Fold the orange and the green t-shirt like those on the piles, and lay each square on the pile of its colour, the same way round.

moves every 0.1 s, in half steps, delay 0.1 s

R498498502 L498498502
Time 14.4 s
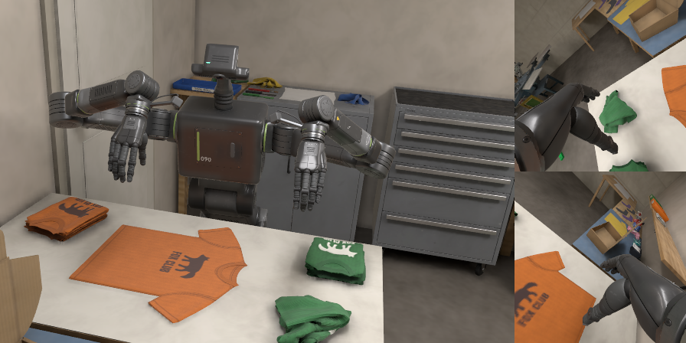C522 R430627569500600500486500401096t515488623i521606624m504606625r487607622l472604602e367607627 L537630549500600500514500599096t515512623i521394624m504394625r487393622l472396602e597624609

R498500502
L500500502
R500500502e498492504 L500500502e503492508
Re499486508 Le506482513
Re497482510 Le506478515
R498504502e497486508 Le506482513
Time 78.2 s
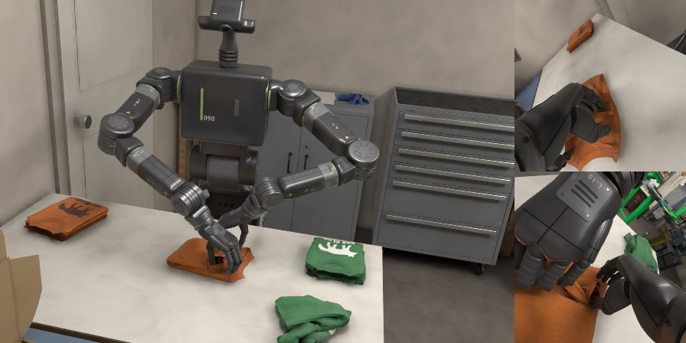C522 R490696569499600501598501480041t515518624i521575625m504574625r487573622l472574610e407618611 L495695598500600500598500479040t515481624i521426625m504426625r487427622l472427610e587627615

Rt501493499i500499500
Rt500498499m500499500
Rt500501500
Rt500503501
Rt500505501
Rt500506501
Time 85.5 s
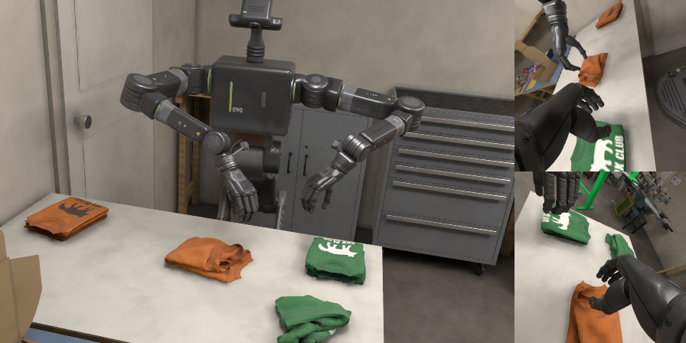C522 R501669598500600501573500431040t515519625i521575625m504574625r487574622l473577609e416595645 L559669619500600500596500529040t515481625i521426626m504425625r487425622l472424610e636605677

R477498493500534500500
R477498493500534500500
R477500493502534500500e500500500
R477498493502534500500
R477498495500534502500
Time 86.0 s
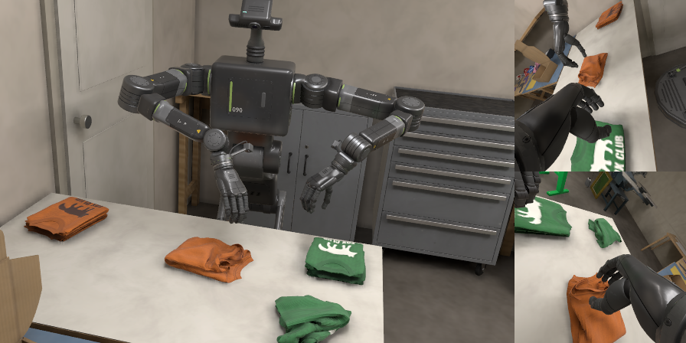C522 R496669596500600501552501415040t515519625i521575625m504574625r487574622l473577609e414596646 L559669619500600500596500529040t515481625i521426626m504425625r487425622l472424610e636605677

R475498495500534502500
R475498495500534500500
R477498495500534500500
R477498497500534500500
R477498497502534500500e511498495
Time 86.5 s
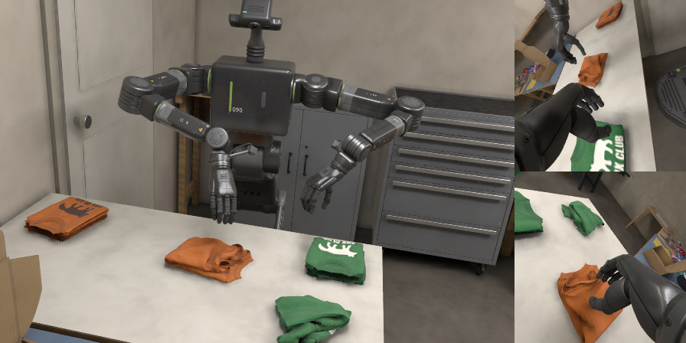C522 R490669594501600502520502402040t515519625i521575625m504574625r487574622l473577609e414597646 L559669619500600500596500529040t515481625i521426626m504425625r487425622l472424610e636605677

R477498497502534502500
R477498497500534502500
R478498499500534500500
R478498499500534500500
R478496499500534500500
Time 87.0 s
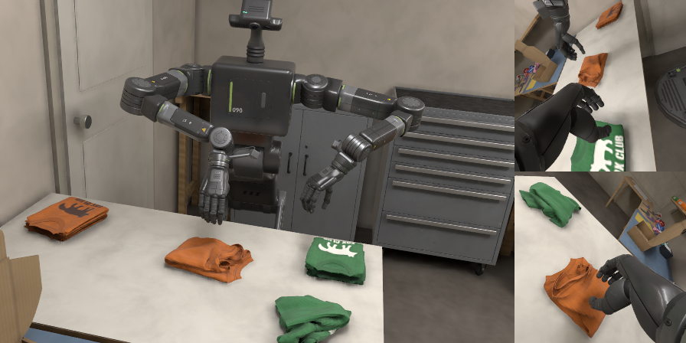C522 R484670593501600503489503401040t515519625i521575625m504574625r487574622l473577609e416598645 L559669619500600500596500529040t515481625i521426626m504425625r487425622l472424610e636605677

R478498499502534502500
R478500501502534502500e515498494
R478500501502534500500
R478498501500534498500
R476500503502534498500
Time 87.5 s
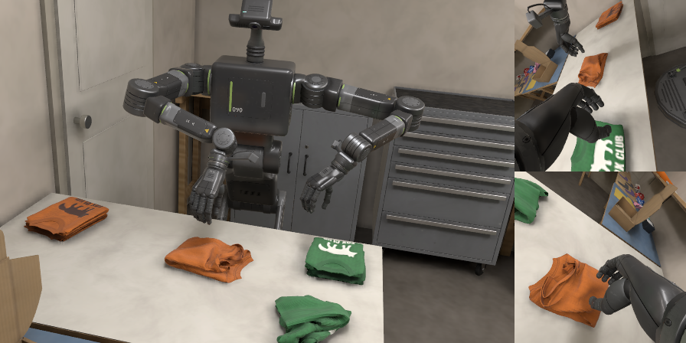C522 R479669592502600503459504409040t515519625i521575625m504574625r487574622l473577609e418598644 L559669619500600500596500529040t515481625i521426626m504425625r487425622l472424610e636605677

R476500503502534498500
R474500501502534498500
R474502501500534498500
R476504503502534498500e508504497
R476504503502534498500
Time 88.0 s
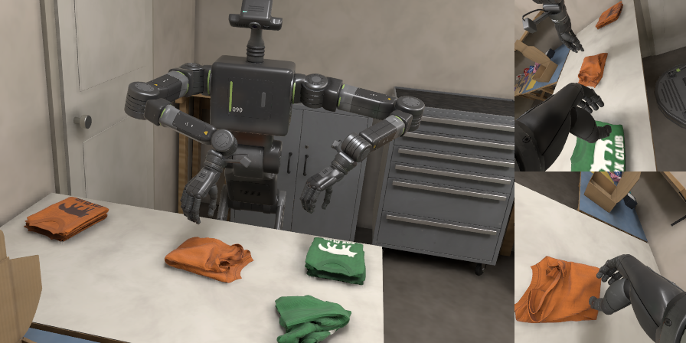C522 R473670592505600503433506426040t515519625i521575625m504574625r487574622l473577609e419601644 L559669619500600500596500529040t515481625i521426626m504425625r487425622l472424610e636605677

R476502503502534498500
R476506503502534498500
R476506503502534498500
R476508505500534500500
R476508505500534500500
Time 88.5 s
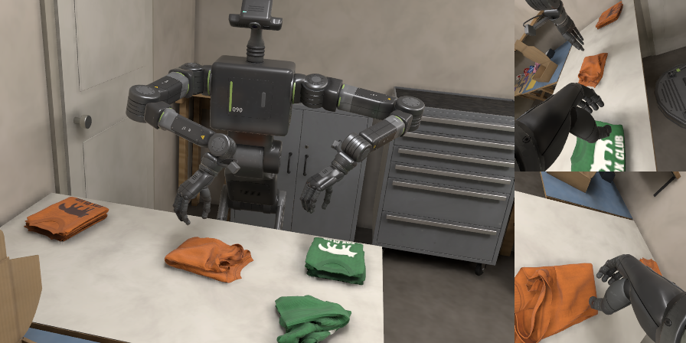C522 R467672592508600503414509450040t515519625i521575625m504574625r487574622l473577609e420603644 L559669619500600500596500529040t515481625i521426626m504425625r487425622l472424610e636605677

R478508505502534498500
R478510503502534498500e504508500
R480512502502534498500e510508497
R482512502502534498500
R484512504502534498500
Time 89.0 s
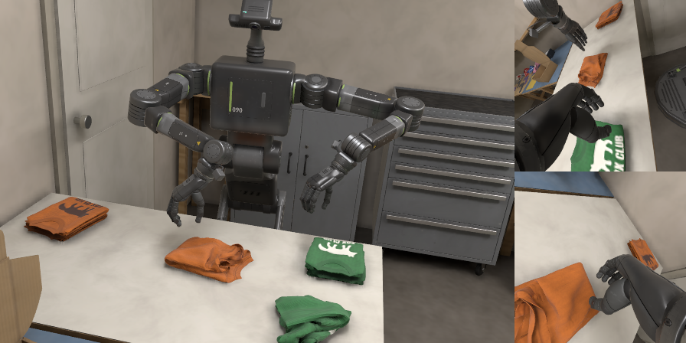C522 R462675592510599501403510479040t515519625i521575625m504574625r487574622l473577609e421606644 L559669619501600500596500529040t515481625i521426626m504425625r487425622l472424610e636605677

R486514504500534498500
R488516503500534498500
R488526503500534498500
R491538505500534498500
R493546505500532498500
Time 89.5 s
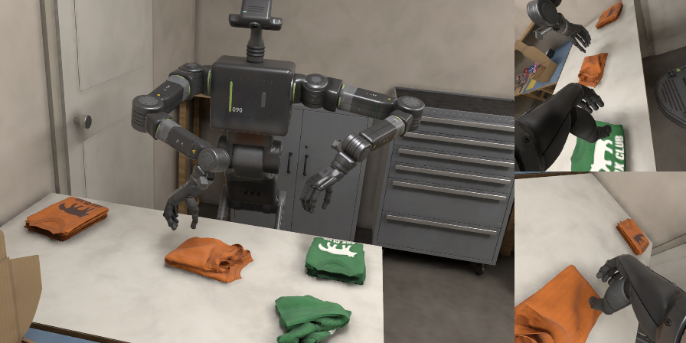C522 R459680593512599499401512510040t515519625i521575625m504574625r487574622l473577609e423611644 L559669619500600500596500529040t515481625i521426626m504425625r487425622l472424610e636605677

R494544503500526498500
R496534502500520498500
R496524502498514498500
R496512502e502500500
R496502502500502500500
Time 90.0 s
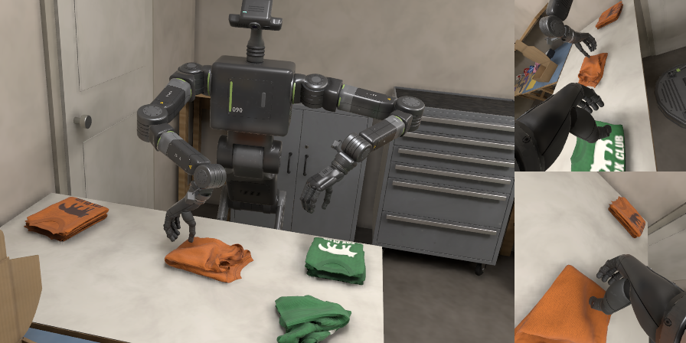C522 R458690593513599496406514532040t515519625i521575625m504574625r487574622l473577609e427618644 L559669619500600500596500529040t515481625i521426626m504425625r487425622l472424610e636605677

hold
hold
hold
R500504502
R498514502
R498522502
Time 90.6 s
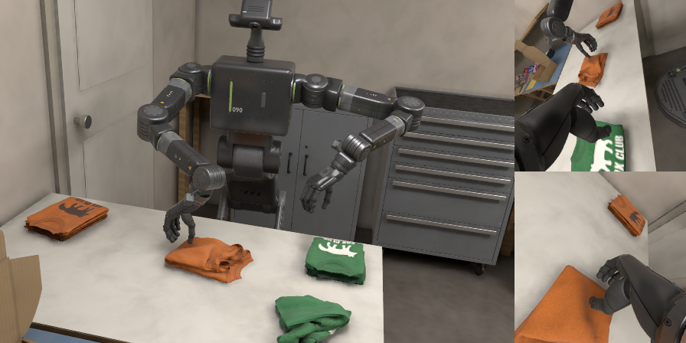C522 R458691593513599496406514533040t515519625i521575625m504574625r487574622l473577609e427618644 L559669619500600500596500529040t515481625i521426626m504425625r487425622l472424610e636605677

R498524502
R498524504
R498524504
R498518502498498500500
R498510502
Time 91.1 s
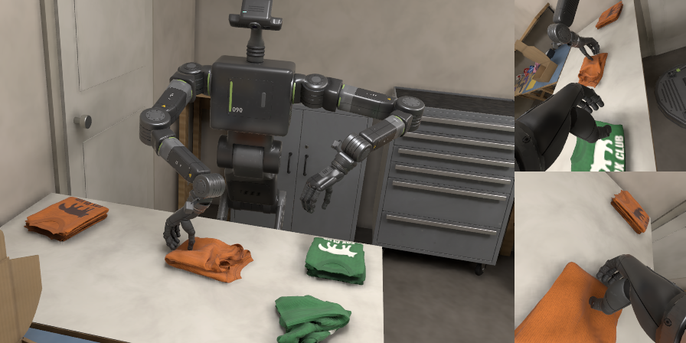C522 R458698593513599496406514533040t515519625i521575625m504574625r487574622l473577609e429622645 L559669619500600500596500529040t515481625i521426626m504425625r487425622l472424610e636605677

R498506502
R498504502
R498504502
R500504502
R500504502
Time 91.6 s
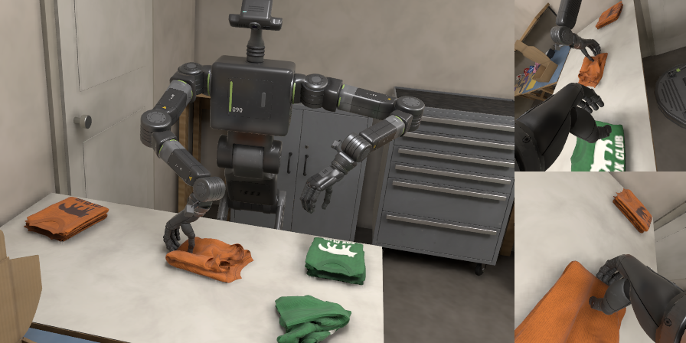C522 R457700593513599495406514532040t515519625i521575625m504574625r487574622l473577609e429623645 L559669619500600500596500529040t515481625i521426626m504425625r487425622l472424610e636605677

R500504500
hold
R500504502
hold
hold
hold
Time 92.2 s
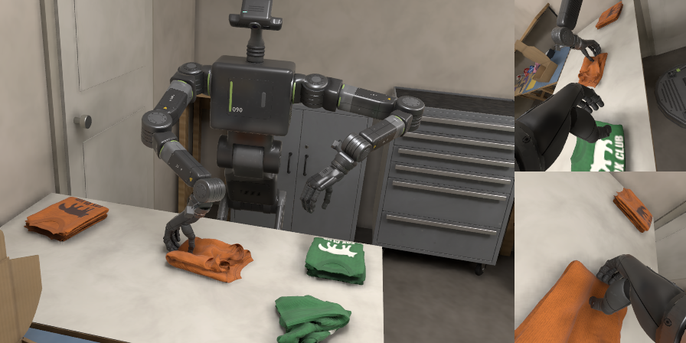C522 R458701593513599495406513532040t515519625i521574625m504574625r487574622l473577609e430623645 L559669619500600500596500529040t515481625i521426626m504425625r487425622l472424610e636605677

Rt500505499i500496500m500496500r500495500l500495500
Rt500505500
Rt500505500m500496500r500494500l500495500
Rt500504500i500496500m499496500r500494500l500495500
Rt500505500i500496500m499496500r500494500l500495500
Rt500505500i500496500m500496500r500494500l500495500
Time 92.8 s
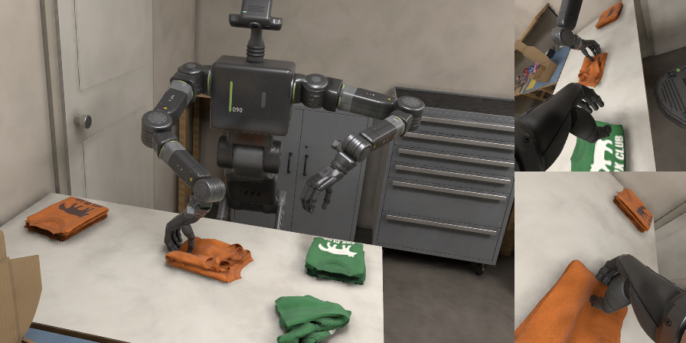C522 R458701593513599495406514532032t515522625i521570625m504569625r487567622l473570609e430623645 L559669619500600500596500529040t515481625i521426626m504425625r487425622l472424610e636605677

Rt500506500i500496500m500495500r500494500l500495500
Rt500507499i500496500r500494500l500495500
Rt500507499i500496500m500495500r500494500l500495500
Rt500508499i500496500m500495500r500494500l500495500
R496504502i500496500m500495500r500494499l500495500
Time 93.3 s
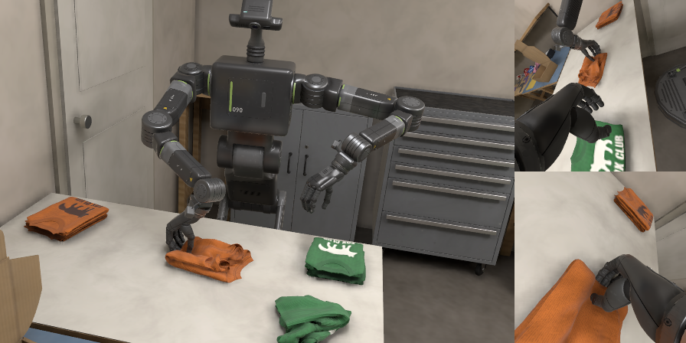C522 R458701593513599495406514532022t515526625i521565625m504562625r487558622l473562609e430623645 L559669619500600500596500529040t515481625i521426626m504425625r487425622l472424610e636605677

Rt500506500i500496500m500495500r500493499l500495500
Rt500501500i500495500m500495500r501494499l500495500
Ri500495500m500495500r501494500l500495500
Ri500495500m500495500r500495500l500495500
Ri500495500m500494500r500496500l500495500
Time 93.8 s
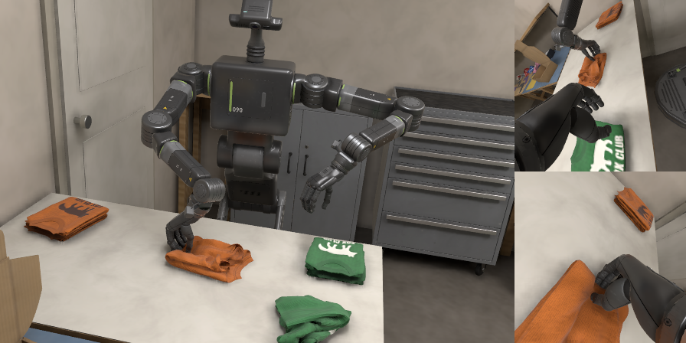C522 R458701593513599495406514532015t515527625i521558626m504556626r488550622l472555609e430623645 L559669619500600500596500529040t515481625i521426626m504425625r487425622l472424610e636605677

Ri500494500m500494500l500495500
Ri500494499m500494499
Ri500493499m500494499
Ri500494499
Ri500495499
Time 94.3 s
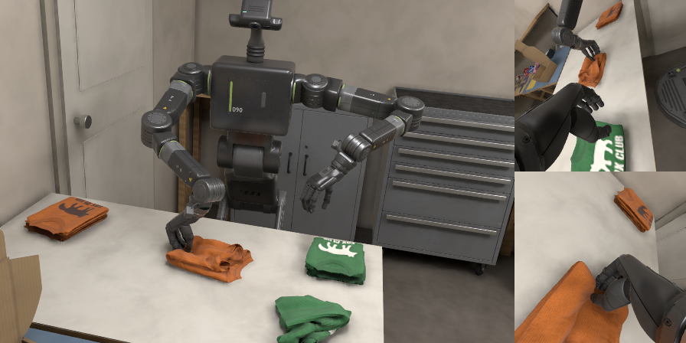C522 R458701593513599495406514532010t515526625i521551626m503550626r487547622l472549609e430623645 L559669619500600500596500529040t515481625i521426626m504425625r487425622l472424610e636605677

Rt501516497i499495498m501495498
Rt503529491i498489495m501492496
Rt504540484i498484492m502489494
Rt504538483i499484492m502488493
Ri499483492
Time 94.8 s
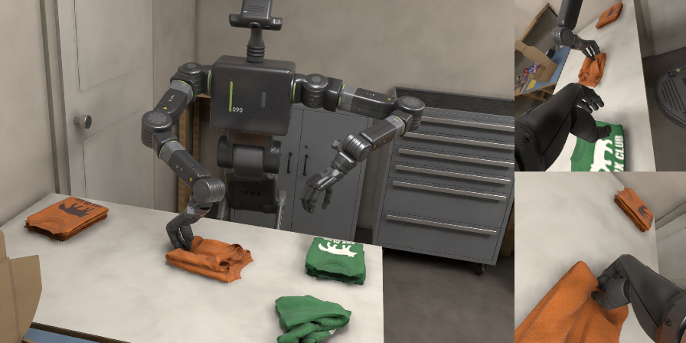C522 R458701593513599495406514532003t515531625i520548625m502549626r487547622l472549609e430623645 L559669619500600500596500529040t515481625i521426626m504425625r487425622l472424610e636605677

Rt504537484
Ri499482491
R498504502
Ri498481491
Rt504537483
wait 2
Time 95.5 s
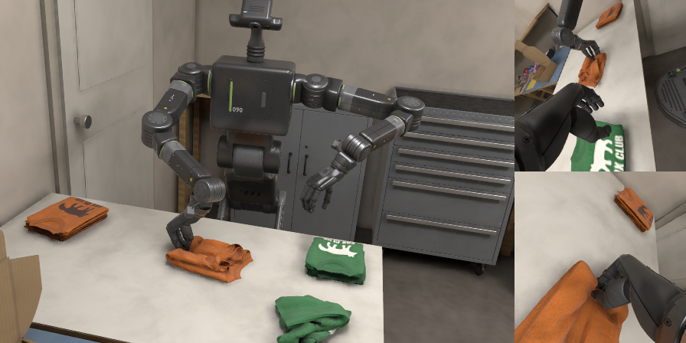C522 R458701593513599495406514531002t516532625i520549625m502548626r487547622l472549609e430623645 L559669619500600500596500529040t515481625i521426626m504425625r487425622l472424610e636605677

hold
hold
R496502502
hold
R496504502
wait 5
R500490500
R502482500
R506468499m503489494
R510456499
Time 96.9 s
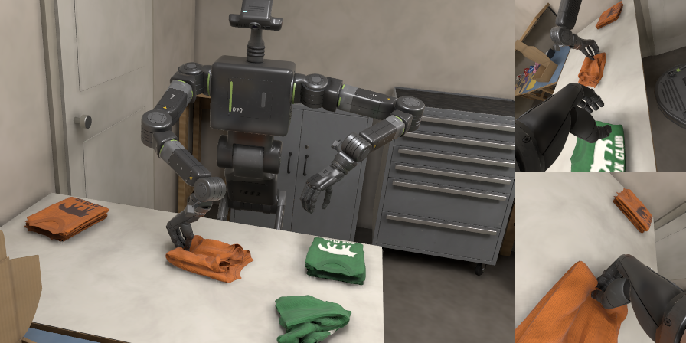C522 R458699593513599495406514532002t516532625i520549625m502548626r487547622l472549609e430623645 L559669619500600500596500529040t515481625i521426626m504425625r487425622l472424610e636605677

R510446497
R510442497502500500500
R508442497
R507440495500498500500
R506442497500496500500e499466492
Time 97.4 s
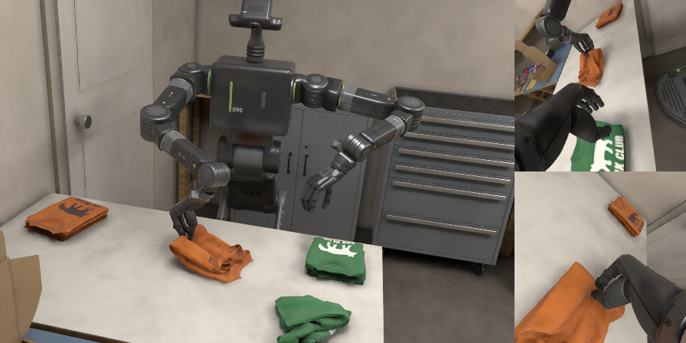C522 R461686592513599496406514532002t516532625i520549625m507548626r487547622l472549609e429617643 L559669619500600500596500529040t515481625i521426626m504425625r487425622l472424610e636605677

R506440497500494502500e501462492
R504442498500492502500
R506442497500492502500
R503440496500492502500e502458496
R503440496500492502500e507448493
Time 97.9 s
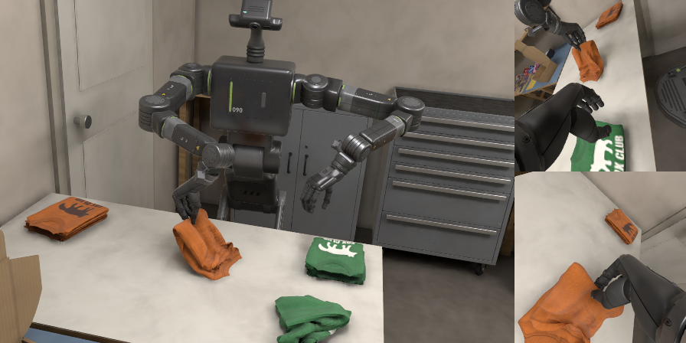C522 R463672591512599497404512526002t516532625i520549625m507548626r487547622l472549609e429608642 L559669619500600500596500529040t515481625i521426626m504425625r487425622l472424610e636605677

R502442496502492502500e507444495
R502442496502490502500e508442497
R500442496500486502500e504442500
R498444496500482502500e502444502
R486448500500480504500e493454505
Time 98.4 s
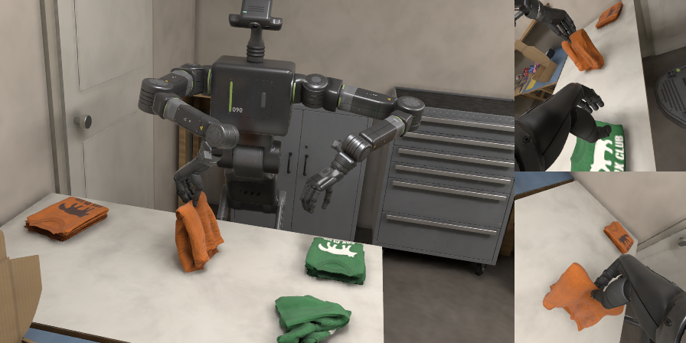C522 R463657589510599499402510517002t517532625i520549625m507548626r487547622l472549609e430594641 L559669619500600500596500529040t515481625i521426626m504425625r487425622l472424610e636605677

R476452501501476506500e479462511
R466454502498474504500e469466512
R460458503498474504500e464458518
R454460504498476504500e464454520
R452466506500478504500e464458522
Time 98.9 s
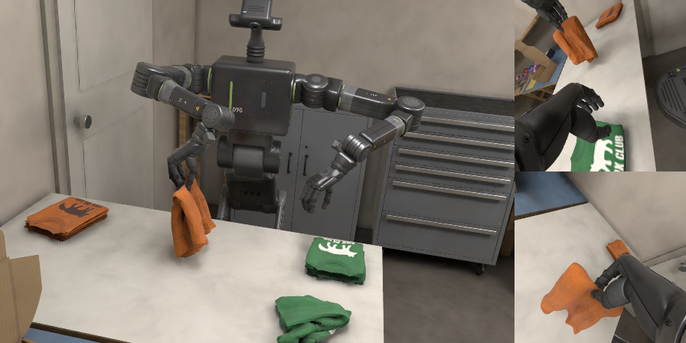C522 R458646589507600500400507499001t517532625i520549625m507548626r487547622l472549609e424583644 L559669619500600500596500529040t515481625i521426626m504425625r487425622l472424610e636605677

R448470506500480504500
R446472507500480504500
R446474507498482504500
R446476506498482504500
R450480506498484502500
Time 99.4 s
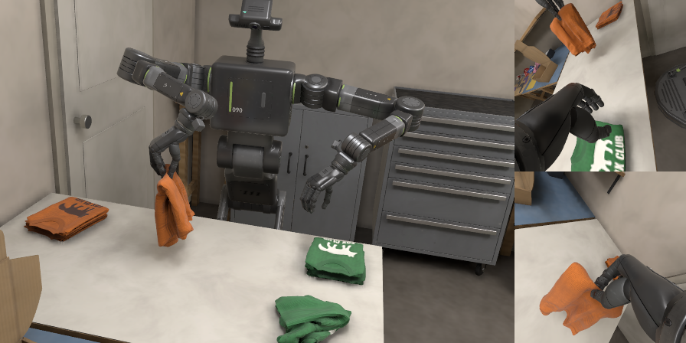C522 R444637590502600501403502478001t518533625i520549625m507548626r487547622l472549609e413575650 L559669619500600500596500529040t515481625i521426626m504425625r487425622l472424610e636605677

R457486507500486502500
R466488506500490502500
R476490505500494502500
hold
R496498502500498500500
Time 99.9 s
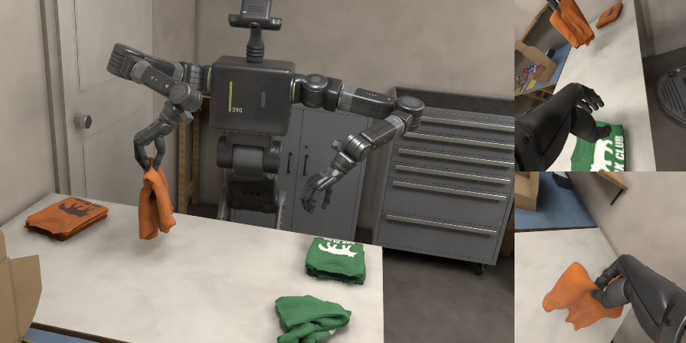C522 R434634591500600501406500467001t518533625i520549625m507548626r487547622l472549609e404574656 L559669619500600500596500529040t515481625i521426626m504425625r487425622l472424610e636605677

hold
hold
hold
hold
hold
